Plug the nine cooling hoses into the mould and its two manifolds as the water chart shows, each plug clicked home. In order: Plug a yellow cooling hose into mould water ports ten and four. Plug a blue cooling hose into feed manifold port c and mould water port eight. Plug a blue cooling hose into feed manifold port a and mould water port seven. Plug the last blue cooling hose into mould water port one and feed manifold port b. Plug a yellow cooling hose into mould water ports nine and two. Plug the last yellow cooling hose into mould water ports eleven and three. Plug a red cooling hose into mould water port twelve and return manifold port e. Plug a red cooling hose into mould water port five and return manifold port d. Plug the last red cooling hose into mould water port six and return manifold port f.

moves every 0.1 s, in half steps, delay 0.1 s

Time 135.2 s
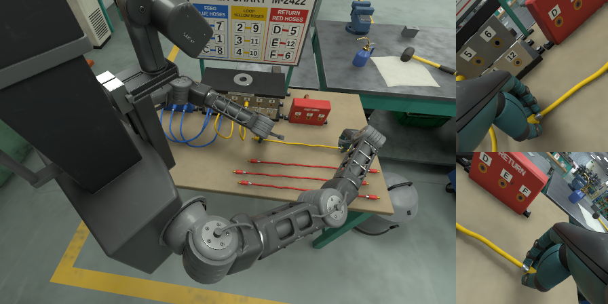C554 R630695396507600500522499598011t515530625i524555625m507557625r490543556e563641306 L539702416493600504477502403016t513472625i524441625m507440625r490460566e453632422

Lt502496499i500505500m499500500
hold
Lt502489498i499502499m499504498r500500499
Lt502483496i498504498m500507497r500500497
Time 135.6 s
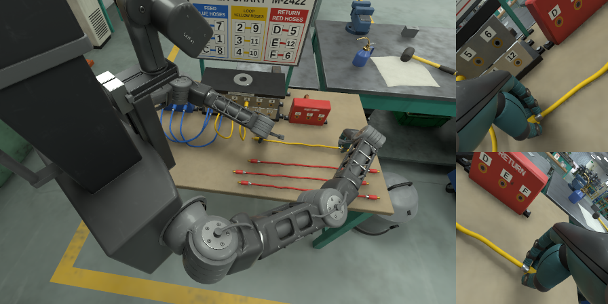C554 R630695396507600500522499598011t515530625i524555625m507557625r490543556e563641306 L539702416493600504477502403014t514472625i524445626m506441626r490460566e453632422

R497496500 L496504502t503479494i498506497m500508497
R494480501 L500472503r500500497
R491460498502498501500e514488475 L503432502503502500500r500500497
R480438487502490501500e521486453 L497402490501514498500
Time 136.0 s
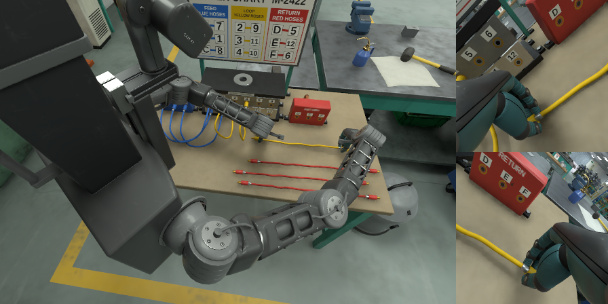C554 R629694395507600500521499598011t515530625i524555625m507557625r490543556e564640305 L539700416493600504478502403011t514469625i524444625m506442626r490460563e453632422

R467428467500478500500e524490433 L486398476500528500500r500500497
R449430451500468500500e523494421 L468410463500540500500
R438438440499460502500t500516495i499494498e516496417 L456428456500548500500r500499497
R433444436499456502500e513496424 L455442453499554502500
